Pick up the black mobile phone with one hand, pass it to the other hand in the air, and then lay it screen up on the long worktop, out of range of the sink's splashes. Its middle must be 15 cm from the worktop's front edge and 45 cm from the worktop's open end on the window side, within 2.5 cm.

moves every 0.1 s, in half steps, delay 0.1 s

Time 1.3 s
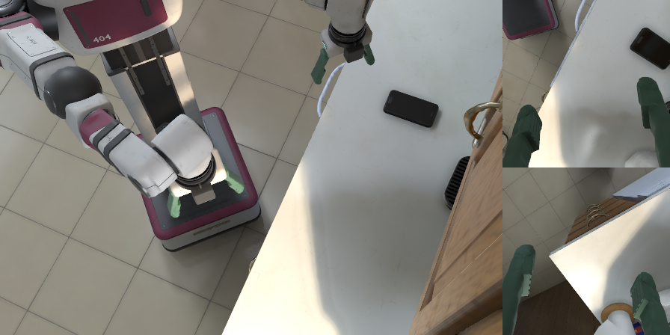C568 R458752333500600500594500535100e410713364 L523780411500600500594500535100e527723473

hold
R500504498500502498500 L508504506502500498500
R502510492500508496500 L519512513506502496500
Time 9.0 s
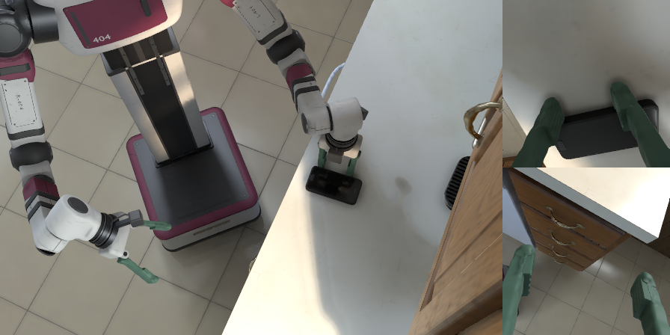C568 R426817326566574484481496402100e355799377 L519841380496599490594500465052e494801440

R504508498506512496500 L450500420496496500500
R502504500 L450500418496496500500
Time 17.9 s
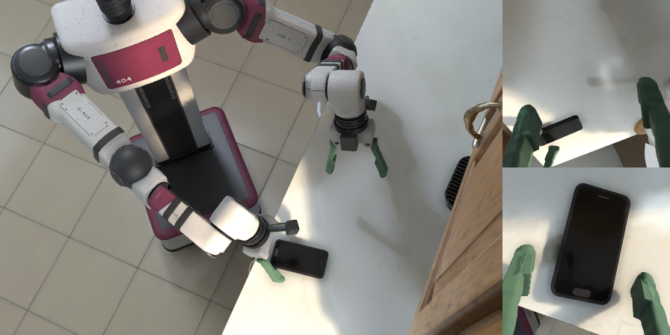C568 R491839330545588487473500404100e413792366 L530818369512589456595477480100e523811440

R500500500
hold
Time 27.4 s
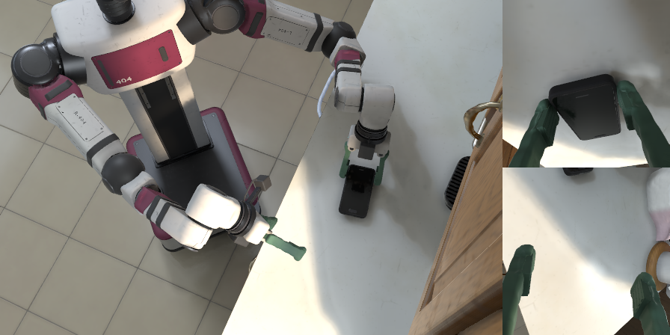C568 R492812331563577491550450429100e408794362 L534838374489591461597500474063e524812451

L498508500500500500500
L498502500
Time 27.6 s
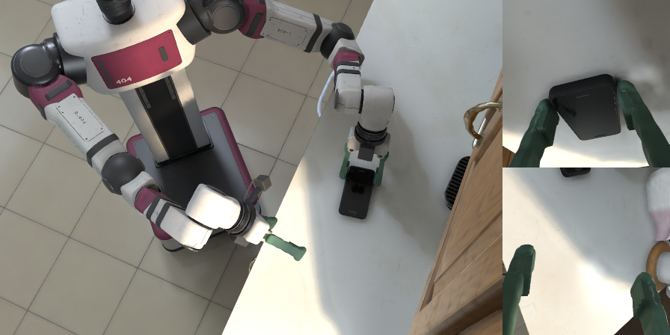C568 R492812331563577491550450429100e408794362 L534840374489591461597500474063e523814451

hold
hold
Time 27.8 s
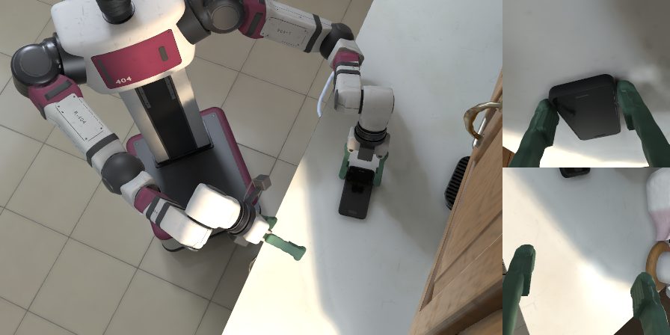C568 R492812331563577491550450429100e408794362 L534840374489591461597500474063e523814451

L500500500500500500517
hold
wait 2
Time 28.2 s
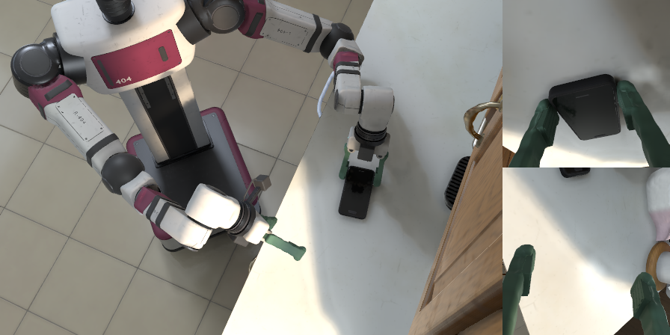C568 R492812331563577491550450429100e408794362 L534840374489591461597500474063e523814451

hold
hold
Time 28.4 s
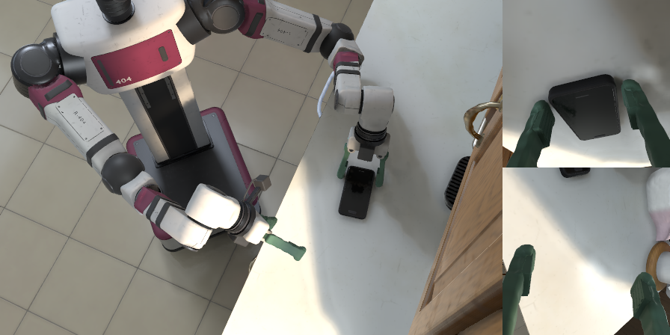C568 R492812331563577491550450429100e408794362 L534840374489591461597500474077e523814451

L500494502500500500520
L500484506
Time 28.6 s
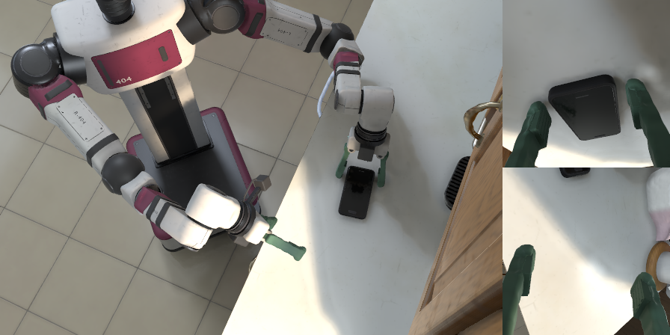C568 R492812331563577491550450429100e408794362 L534840374489591461597500474080e523814451

L503468516
L507452528
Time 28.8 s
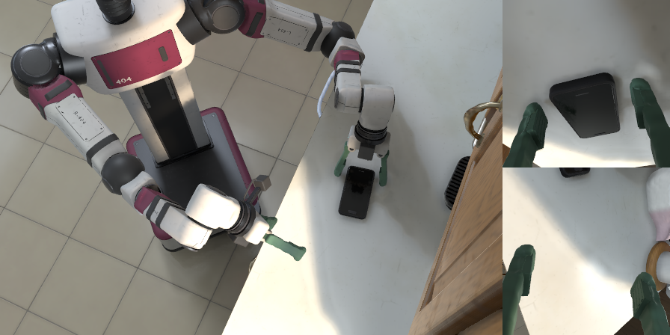C568 R492812331563577491550450429100e408794362 L534838375489591461597500474092e524813452

L512442539
L514438549500500500500
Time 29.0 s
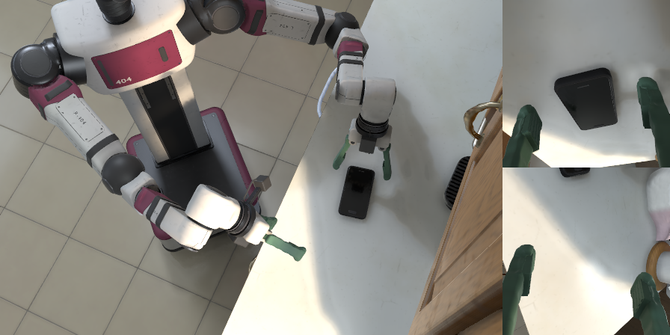C568 R492812331563577491550450429100e408794362 L535833377489591461597500474100e527806456

L515440551
L512448549
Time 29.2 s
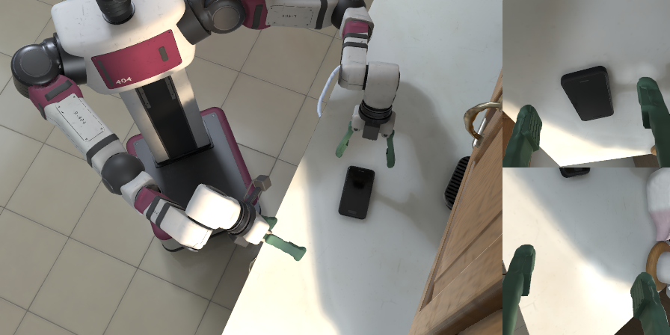C568 R492812331563577491550450429100e408794362 L537827383490591461597500474100e530795463

L510462540
L507474530
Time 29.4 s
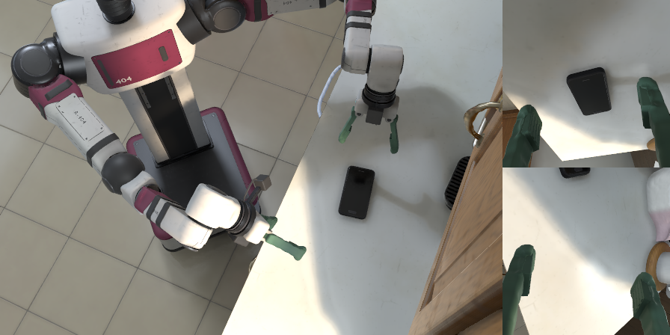C568 R492812331563577491550450429100e408794362 L538821389490591460597500474100e530780470

L505482520
L503488512
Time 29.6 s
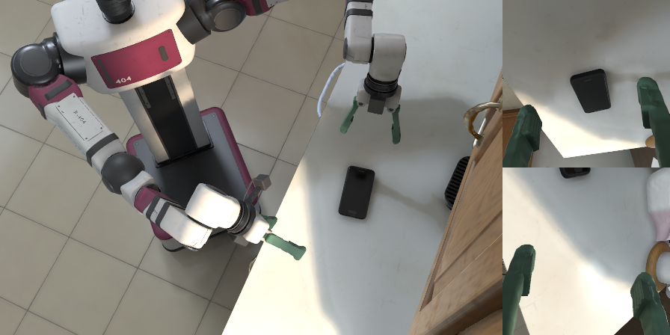C568 R492812331563577491550450429100e408794362 L539818392490591460597500474100e528768474

L502494506
hold
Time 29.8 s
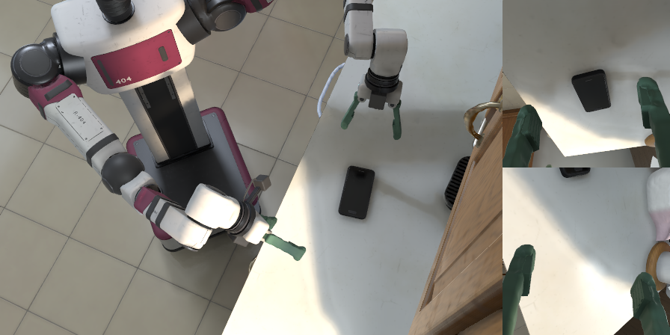C568 R492812331563577491550450429100e408794362 L539816393489591460597500474100e526760474

hold
hold
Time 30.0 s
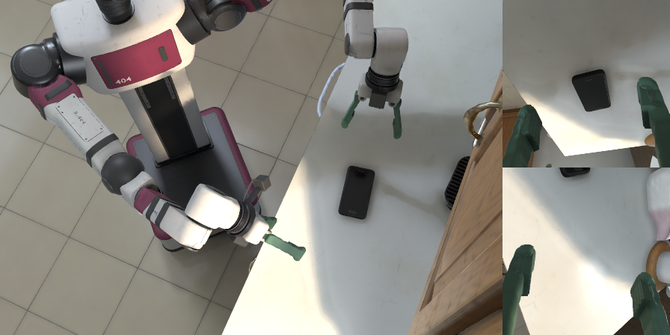C568 R492812331563577491550450429100e408794362 L539816393489591460597500474100e525759474

hold
hold
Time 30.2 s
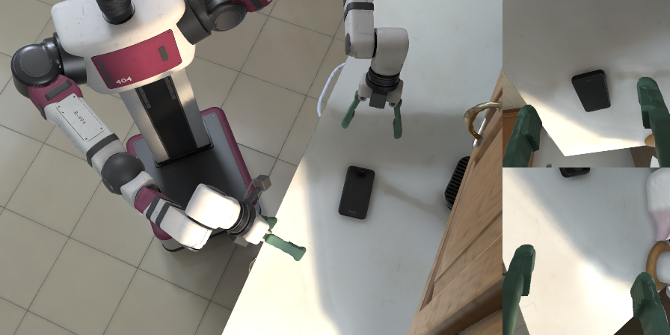C568 R492812331563577491550450429100e408794362 L539816393489591460597500474100e525759474

hold
hold
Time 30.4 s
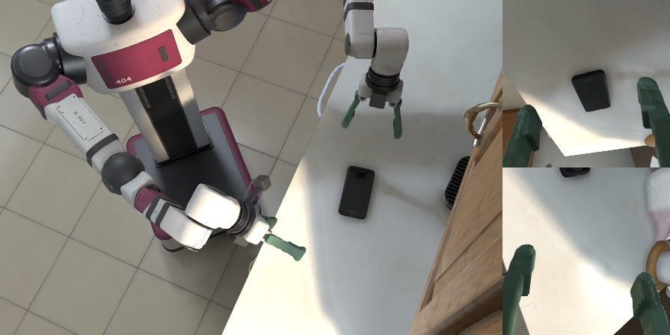C568 R492812331563577491550450429100e408794362 L539816393489591461597500474100e525759474

hold
hold
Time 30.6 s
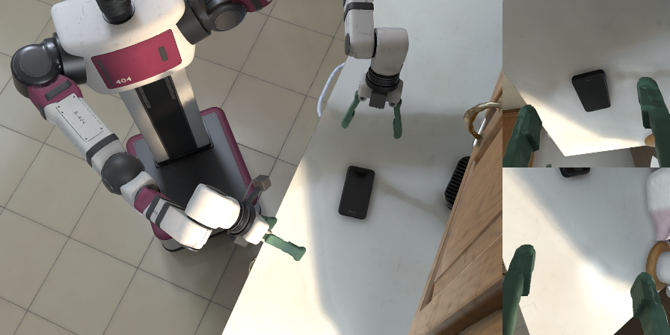C568 R492812331563577491550450429100e408794362 L539816393489591461597500474100e525759474

done
